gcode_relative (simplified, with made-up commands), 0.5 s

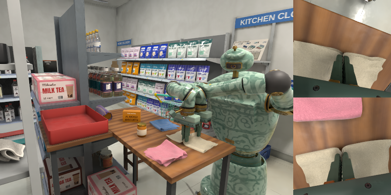R 612 26 25, 0 0 -100, 15 -99 0, 4. L 518 20 26, 0 1 -100, -11 99 1, 3. Base. Camera 1204 545 374, -57 -80 -20, -82 58 2

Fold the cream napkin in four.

T1 G91 G1 X0.1 Y-0.1 Z52.7 A-0.2 B-0.1 C-0.2 S0.6
T2 G91 G1 X-0.5 Y-0.1 Z53.0 A0.0 B0.0 C0.0 S0.0
